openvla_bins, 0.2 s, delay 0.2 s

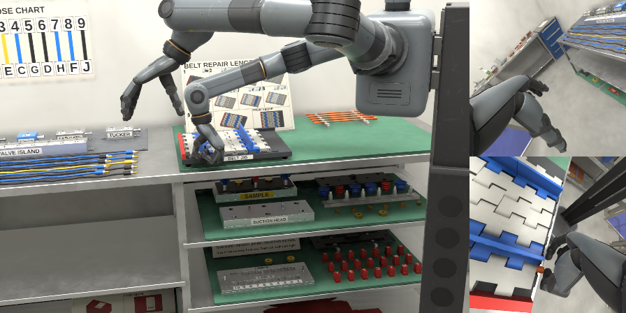R -99 20 1787, -41 85 34, 90 44 -1, 7, tips 17 30 108, 25 63 109, 6 44 75, -13 40 66. L -185 -103 1293, 3 95 31, 100 -4 3, 96, tips 17 13 122, 29 -106 123, 6 -107 125, -18 -107 121. Base. Camera 598, -3 -95 -31

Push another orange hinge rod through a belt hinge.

141 106 122 128 126 128 14 128 130 128 128 126 128 128 128 128 128 128 128 128 128 128 128 128 128 255 128 128 128 128 128 128 128 128 128 128 128 128 128 128 128
